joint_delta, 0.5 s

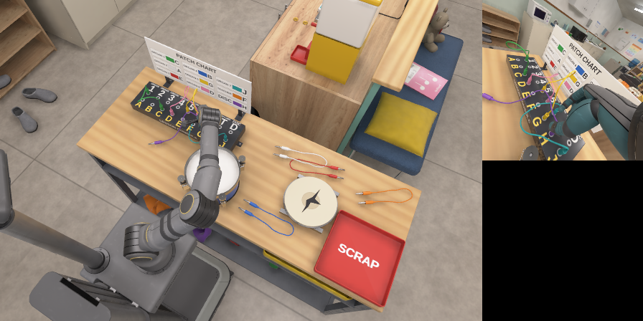R joints 56 48 82 94 -34 44 -1, 541 96 208, -11 20 -97, 87 50 0, 13, tips 13 21 105, 13 58 105, 5 37 62. Torso joints 580. Base. Camera 9 -381 1259, 39 22 -89, 49 -87 0

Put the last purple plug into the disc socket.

R376517499517516463586499t500500500i500500500m500500500 B500500500
